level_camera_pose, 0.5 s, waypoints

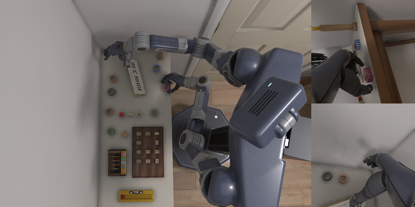R -189 1213 398, -9 97 -24, -94 0 35, 96, tips 15 -12 123, 21 106 124, 4 106 125, -13 107 122, -28 104 102. L 58 1388 314, -65 65 -39, 52 0 -86, 36, tips 15 -12 125, 15 -81 125, 6 -44 74, -10 -40 66, -22 -39 60. Base. Camera 1405, 0 99 15, 100 0 0
R453803350491597476406500535096t500500500i500500500m500500500r500500500l500500500 L514847329435565461552500414036t500500500i500500500m500500500r500500500l500500500 B500500500

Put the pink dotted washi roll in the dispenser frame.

L514848328435565461552500414019t500490500i500511501r499500500
